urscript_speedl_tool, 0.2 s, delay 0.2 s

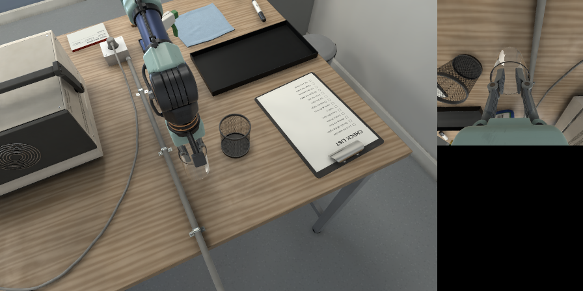R -103 601 353, 0 100 0, -91 0 -40, 22. Camera 1538, -6 85 53, 100 7 0

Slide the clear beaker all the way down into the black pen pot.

speedl(in_tool([0.000, 0.000, 0.000, 0.00, 0.00, 0.00]), a=5)
rq_move(164)
